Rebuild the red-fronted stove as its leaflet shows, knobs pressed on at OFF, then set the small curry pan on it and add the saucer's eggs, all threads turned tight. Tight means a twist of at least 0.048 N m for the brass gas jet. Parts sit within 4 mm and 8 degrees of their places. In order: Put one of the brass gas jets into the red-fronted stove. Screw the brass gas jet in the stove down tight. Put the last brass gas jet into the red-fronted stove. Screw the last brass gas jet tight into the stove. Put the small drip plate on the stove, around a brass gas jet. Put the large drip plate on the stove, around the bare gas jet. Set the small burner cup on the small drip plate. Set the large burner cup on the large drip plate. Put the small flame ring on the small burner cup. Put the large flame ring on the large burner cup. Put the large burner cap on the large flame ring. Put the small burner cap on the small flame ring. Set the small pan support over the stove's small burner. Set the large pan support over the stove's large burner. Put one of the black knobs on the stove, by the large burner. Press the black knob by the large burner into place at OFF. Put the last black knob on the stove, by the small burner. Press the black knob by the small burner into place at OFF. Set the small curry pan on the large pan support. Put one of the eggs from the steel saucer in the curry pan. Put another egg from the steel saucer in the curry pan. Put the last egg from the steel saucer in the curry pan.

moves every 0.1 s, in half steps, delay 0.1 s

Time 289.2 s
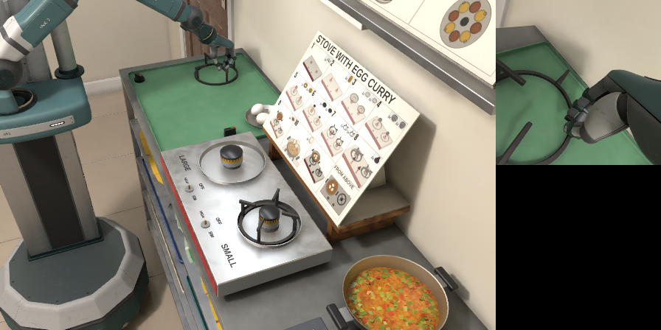C539 R479705640500600500586500551005t515535624i521555626m504556626e392607583

Rt500505499i499495498m500497499
Rt502518493i498487494m500493497
Rt504529486i498479489m500489495
Rt504532483i498478488m501489494
Rt504532483i499477488m501488494
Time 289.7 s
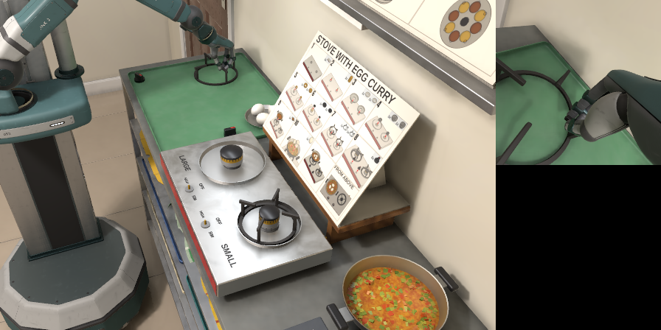C539 R479705640500600500586500551000t515538624i521552625m504553625e392607582

Rt504532484
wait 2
R500494500
R500486500
R500472500
R500460500
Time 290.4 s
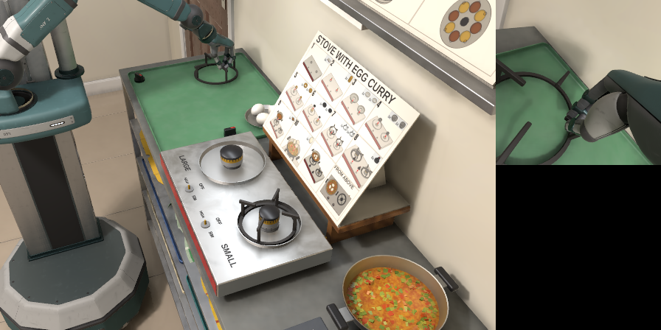C539 R479703640500600500586500551000t515538624i521552625m504553625e391607582

R500446500
R500440500500500500500
R499458501m501490495
R499480501
hold
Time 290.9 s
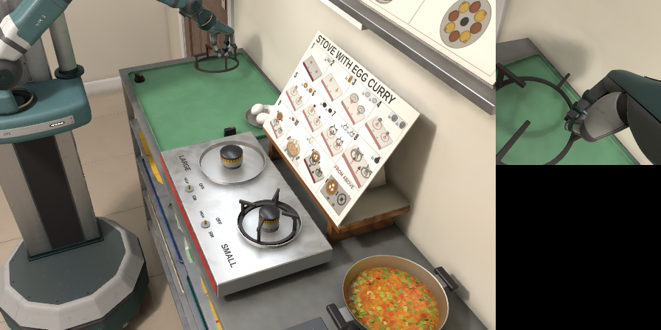C539 R479692639500600500586500552000t515538624i521553625m504553625e388602580

hold
hold
hold
R497500503
R496500504
